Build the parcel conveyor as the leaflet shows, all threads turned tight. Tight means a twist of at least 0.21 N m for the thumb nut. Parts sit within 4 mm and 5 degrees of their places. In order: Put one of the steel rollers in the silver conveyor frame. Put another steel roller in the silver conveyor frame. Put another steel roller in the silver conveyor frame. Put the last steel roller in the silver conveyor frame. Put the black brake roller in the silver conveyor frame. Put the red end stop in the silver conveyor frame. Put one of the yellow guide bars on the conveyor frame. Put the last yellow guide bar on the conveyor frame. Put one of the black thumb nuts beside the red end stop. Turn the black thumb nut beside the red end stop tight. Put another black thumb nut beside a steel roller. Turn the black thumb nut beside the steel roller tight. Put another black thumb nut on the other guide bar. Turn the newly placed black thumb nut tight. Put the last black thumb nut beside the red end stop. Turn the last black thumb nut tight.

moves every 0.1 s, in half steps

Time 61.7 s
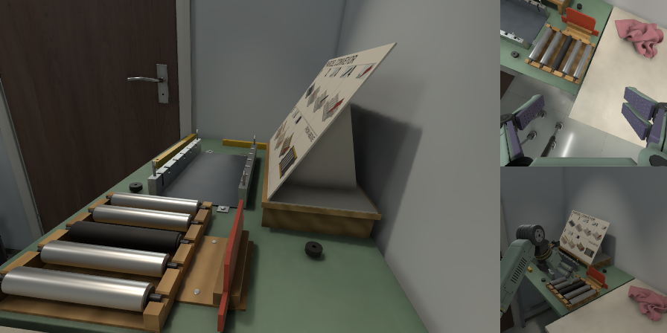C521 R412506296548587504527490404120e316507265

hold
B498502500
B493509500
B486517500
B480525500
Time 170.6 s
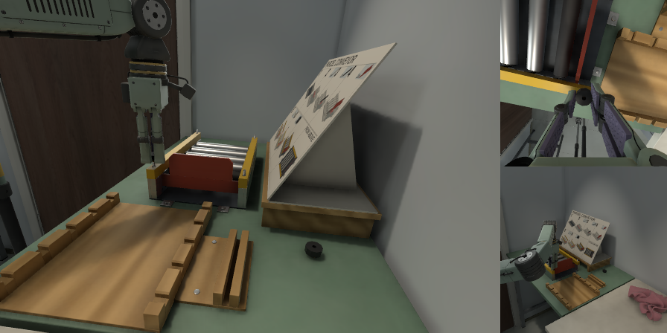C521 R453541371500600500514500401025e388490309

R506508498
R503508495
R500506494
R498508494
R498508492
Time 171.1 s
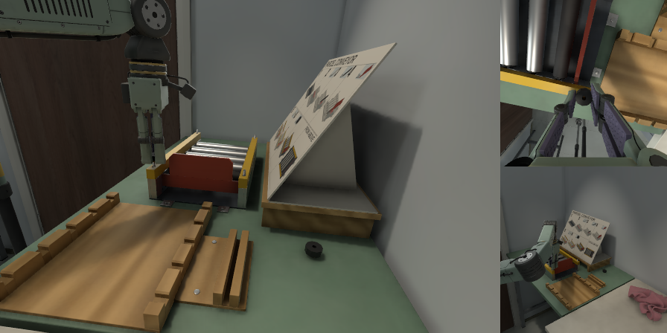C521 R453541370501600500514500401025e387491309

R496508493
R494508496
R494506500
hold
R495508504
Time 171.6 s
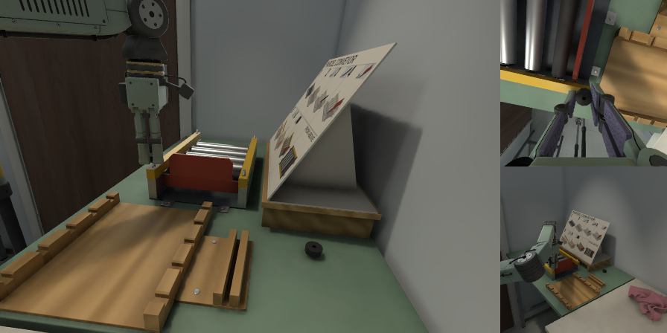C521 R452541370501600500514500401025e386491308

R496508506
R496506508
R498506507
R501508508
R501504504
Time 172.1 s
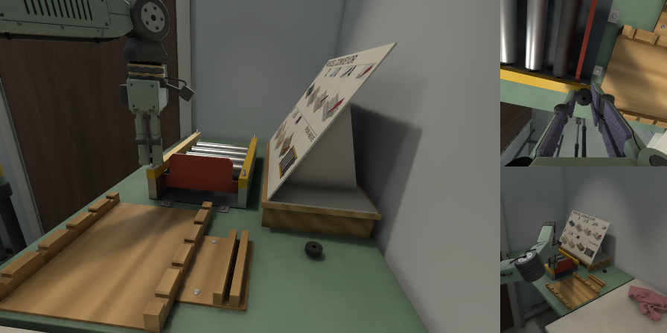C521 R452542371500600499514499401025e387491309

R500502500
hold
R500504500
R500506500
R500508500
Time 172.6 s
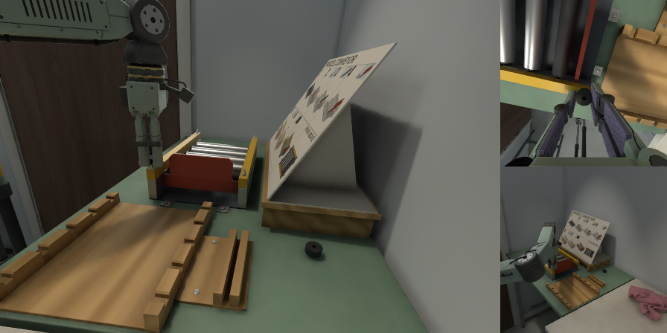C521 R452543371501600500514500401025e387491309

R501506502
R501506502
R500508500
hold
R500510500498500501500
R500508500
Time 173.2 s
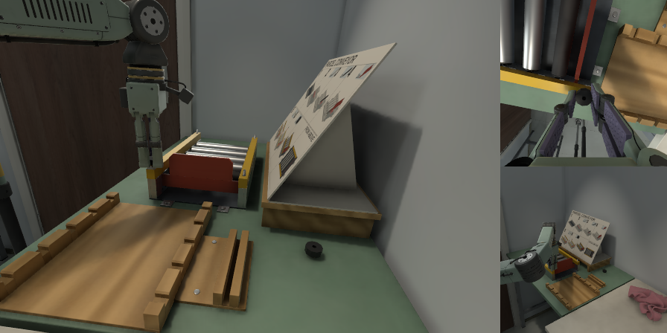C521 R452543371501600499514499401025e387491309

hold
hold
hold
R500500500500500500500
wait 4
R500500500500544500504
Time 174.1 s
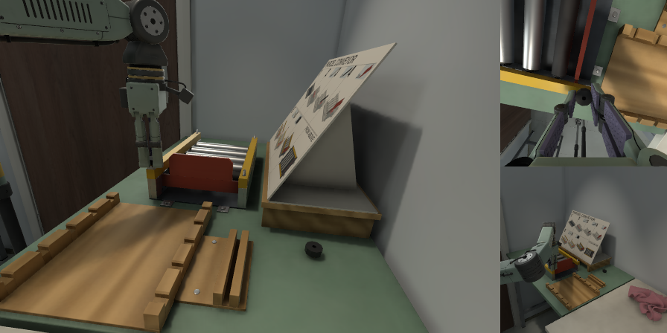C521 R452543371501600499514499401025e387491309

R500500500500590500500
R500500500500608500500e497486503
R499500498500606500500e500502500
R499500498500606500500e498498501
R499500498499608498500e499504498
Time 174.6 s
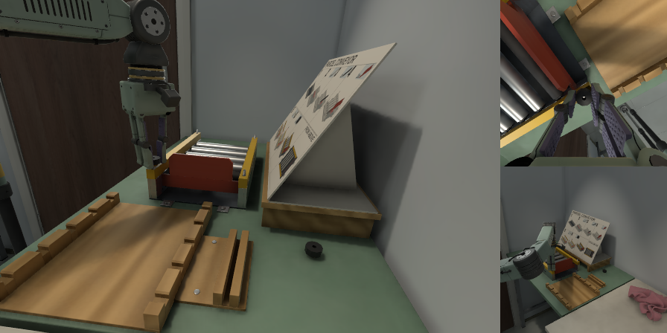C521 R452543371500600499430500429025e386488310

R499500498499608498500
R499500498502608499500e501506497
R499500498502606499500e499506496
R499500498499592498510
R497500499500516500507
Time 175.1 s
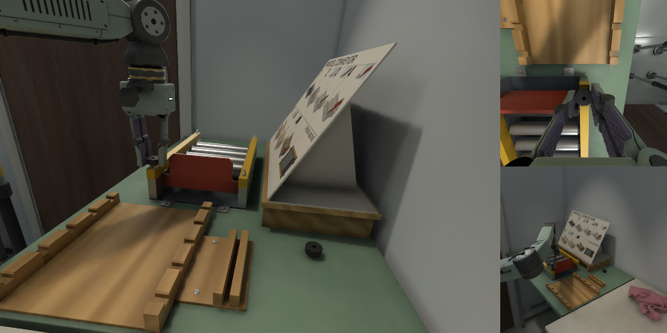C521 R452543370501600499401501517027e386487310

R497500499500436500500
R501502497500398500500e512538492
R500502500500388500500
R501500502498388501500
R500500500498390501500
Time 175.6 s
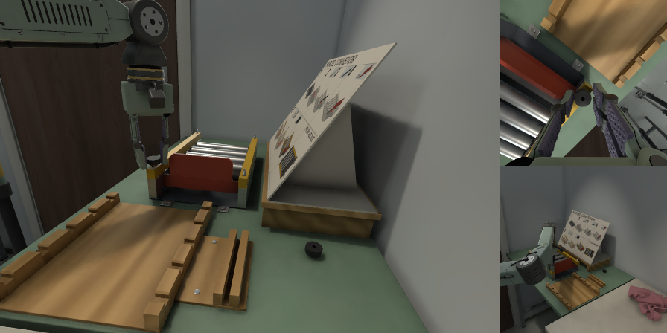C521 R452543370501600499421500438032e388494308

R500500500500390500500
R500500500500388500500e502508499
R500500500498388501500
R500500500498390501500e504508501
R500500500501392502500e498492501
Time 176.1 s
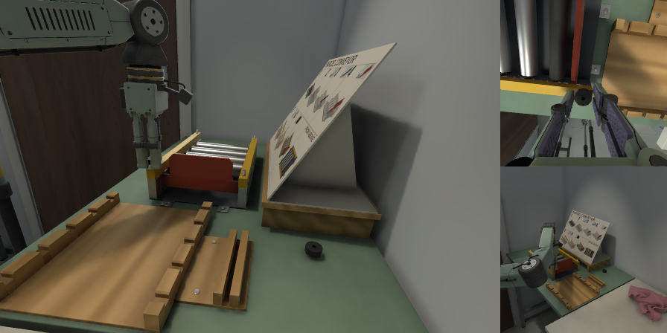C521 R452543370501600499513499401032e389498308

R500500500501390502500
R500500500500388500500
R500500500500396500500e499492503
R500500500498434501500
Re496486501
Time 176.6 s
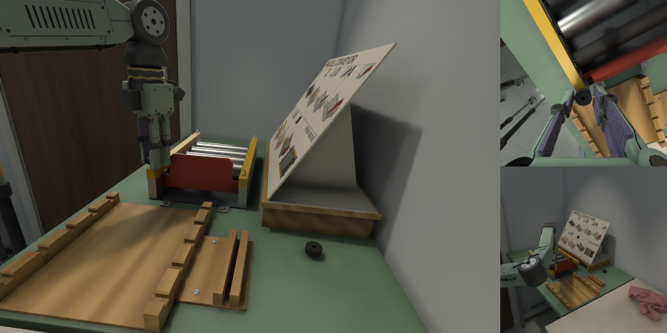C521 R452543370501600499586499448032e389497308

R500500500500496500500
hold
hold
R500500500500548500488
R500502500502594499500
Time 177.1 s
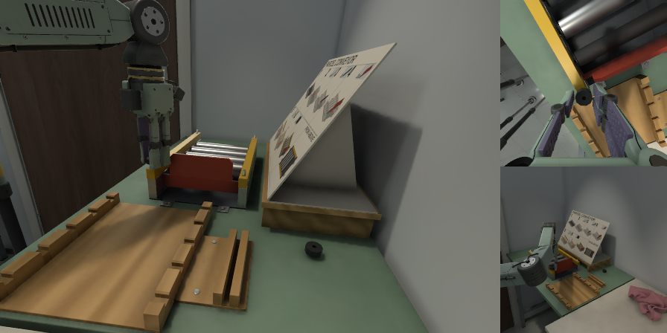C521 R452543370500600499579499438031e388495308

R500500500501610497500
R500500500499610498500
R502500499500612500500
R502500499500610500493e497488503
R501500497500610500500e498496501
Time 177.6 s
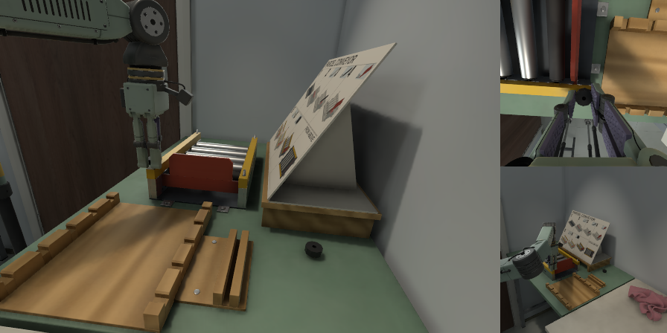C521 R452543371501600499487499401025e386488309

R501500497500610500500e499502498
R501500497499612498500e499502498
R499500498499612498500e498498501
R499500498499610498500e499504498
R499500498500608500500
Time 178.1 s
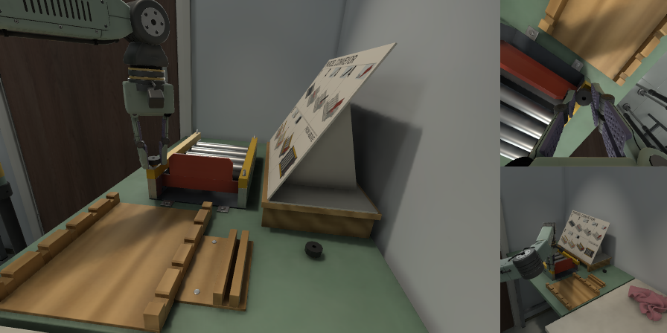C521 R452543371501600499408500460025e386488309

R499500498500610500500e494486502
R499500496499594498510e499506496
R499500496500518500507
R497500499500436500500
R500500500500396500500
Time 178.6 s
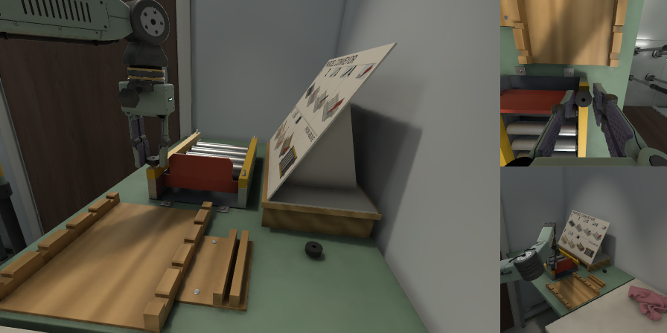C521 R452543370500600499400500497032e386490309

R501500502498388501500e513538494
R500500500498388501500
R500500500500388500500
R500500500500392500500e504510501
R500500500500390500500e501498502
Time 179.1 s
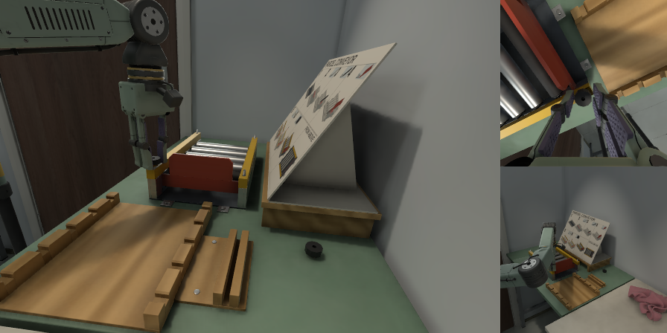C521 R452543370501600499453500412032e389497308

R500500500498390501500
R500500500498388501500e500500500
R498500501501390502500e498494501
R498500501501390502500
R500500500500388500500e500500500
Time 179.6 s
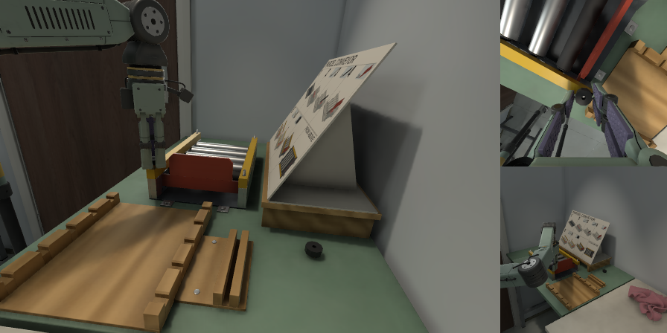C521 R452543370501600499551499414032e389498308

R500502500498396501500e498492501
R500500500498436501500
R500500500500478500500
hold
hold
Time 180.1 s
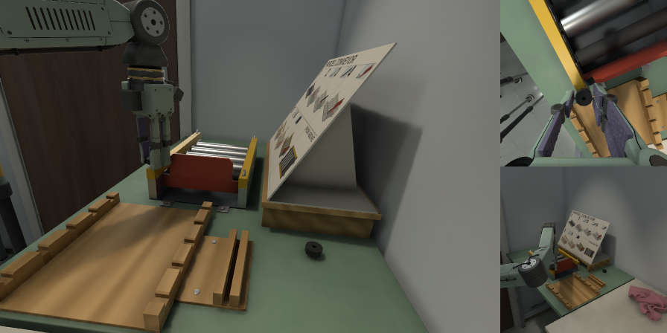C521 R452543370501600499586499450032e389498308

R500500500500546500488
R500500500500592500500
R500498500502610499500
R500500500502610499500
R500500500500612500500
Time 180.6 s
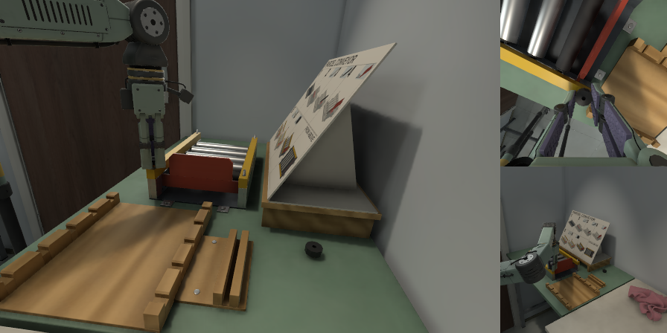C521 R452543370501600499529499404025e387491308

R500500500499612498494e492470507
R500500500499612498500e496492501
R502500499500610500500
R501500497500610500500e502504499
R501500497499610498500e502504499
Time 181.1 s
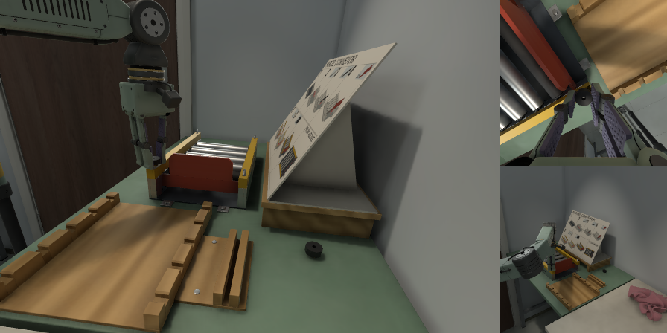C521 R452543371501600499432500427025e386488309

R499500498500610500500e502504499
R499500498499612498500e499502498
R499500498499612498500
R499498498500596500510
R499498498500520500507
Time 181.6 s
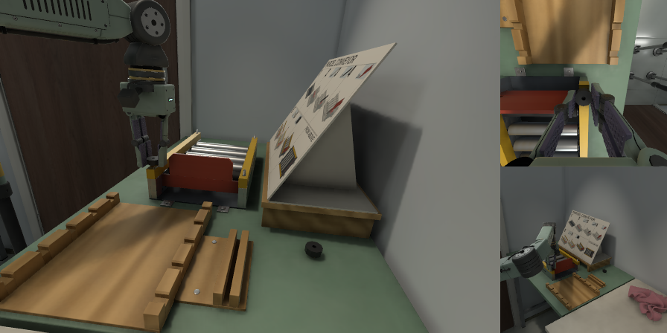C521 R452543371500600499401500517026e386485310

R499500498500436500500
R499502498500394500500e509540489
R500500500500388500500
R501500502500388500500
R501500502500390500500
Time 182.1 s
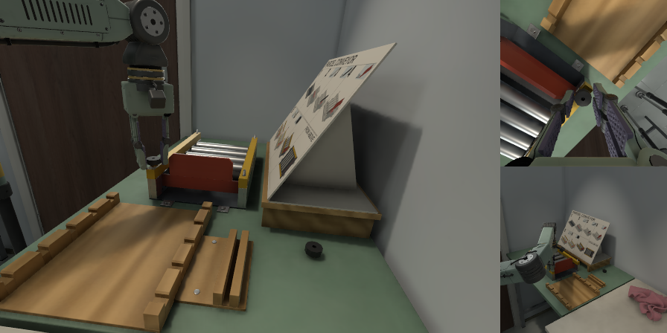C521 R452543370501600499421500439032e387493308

R500500500498390501500
R500500500498390501500
R500500500500388500500e502506499
R500500500500390500500
R499500498500390500500
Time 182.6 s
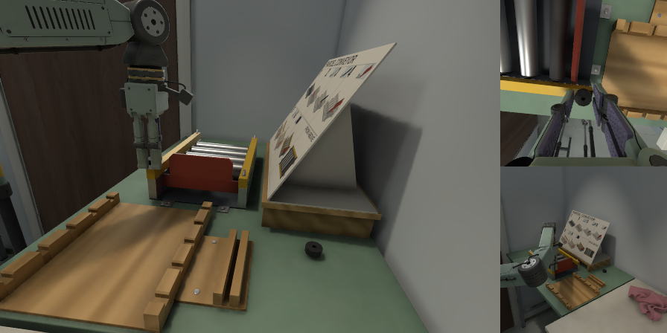C521 R452543370501600499513499401032e389498308

R500502500499390503500e498494501
R500502500498390501500
R498498501500398500500
R500500500501436502500
hold
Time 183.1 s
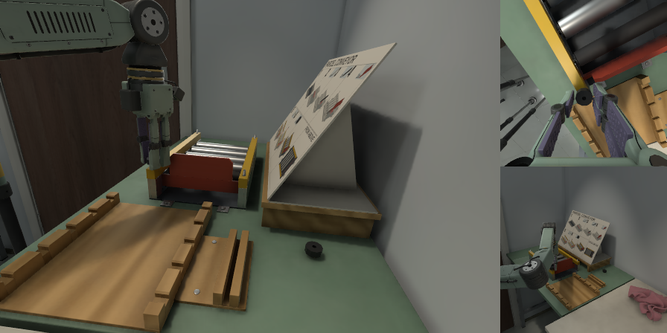C521 R452543370500600499585499448032e390500308

R500500500500496500500
hold
hold
R500500500500548500488
R500500500499594498500
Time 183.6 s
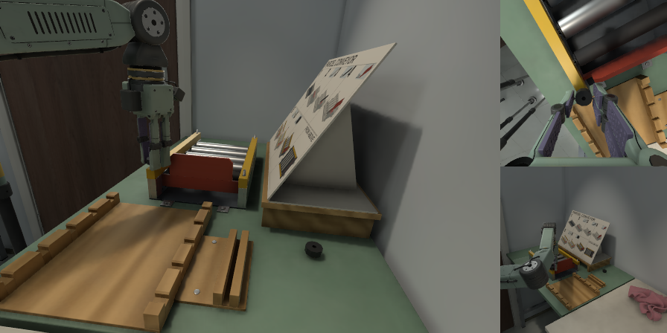C521 R452543370500600499584499446032e389499308

R500500500499610498500
R500500500500610500500
R500500500502610499500
R502500499501612497494
R502500499500612500500
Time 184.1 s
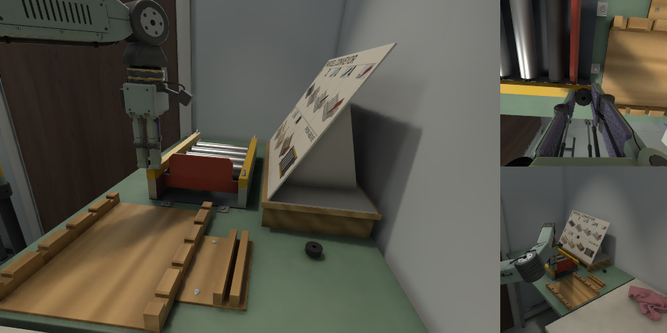C521 R452543371501600499487499401025e386490309

R502500499500610500500e499490503
R502500499499612498500e497496499
R501500497499612498500e499502498
R501500497499612498500e499504498
R501500497499610498500
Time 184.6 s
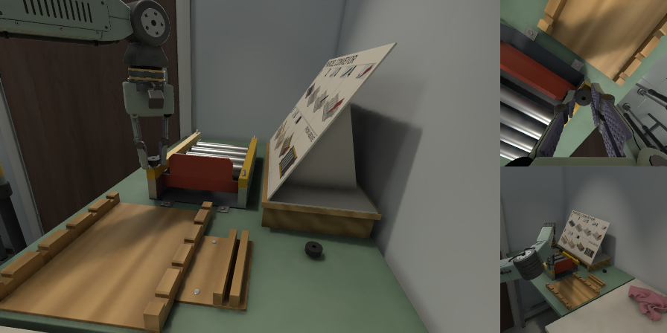C521 R452543371500600499408500461025e386488309

R499500498499608498500e497498499
R499500498499596498510e499506496
R499498498500520500507
R499498498500436500500
R500500500500396500500
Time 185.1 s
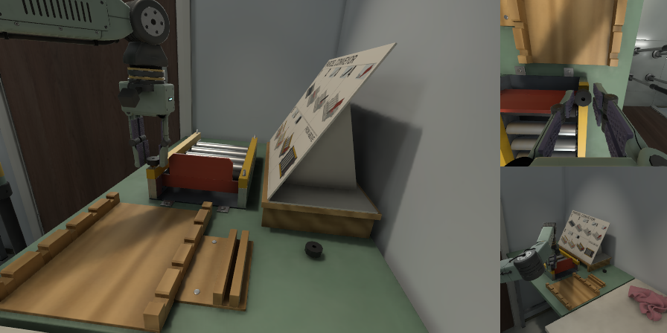C521 R452543370500600499400500497032e387490309

R500502500500388500500
R500502500500388500500
R500500500500390500500e511536496
R500500500498390501500
R500500500498388501500e500498500
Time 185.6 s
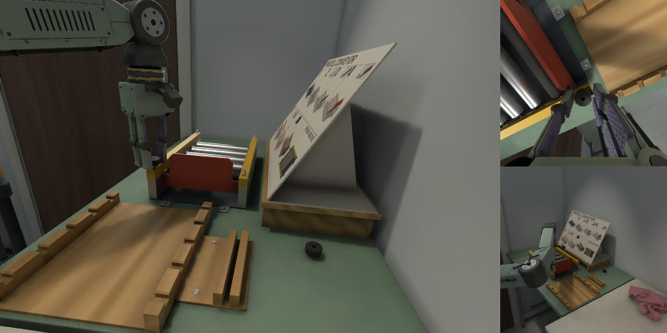C521 R452543370501600499453500412032e389499308

R500500500500390500500
R500500500500392500500e502506499
R500502500501388502500e498494501
R500500500498388501500
R500498500500388500500e498496501
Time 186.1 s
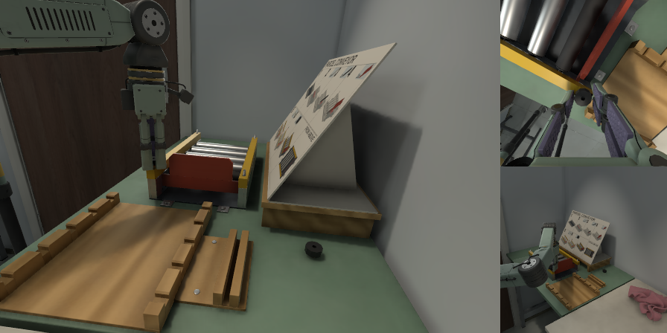C521 R452543370501600499551499414032e389498308

R500500500500396500500e499492503
R500500500500436500500
R500500500500478500500
R500500500
hold
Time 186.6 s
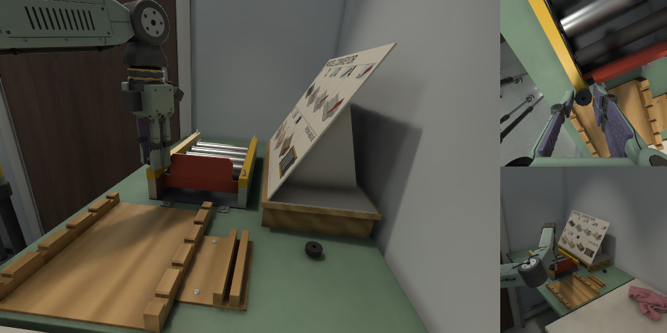C521 R452543370501600499586499449032e389497308

hold
hold
R500500500500546500488
R500500500500592500500
R500500500500608500500
R500500500500610500500
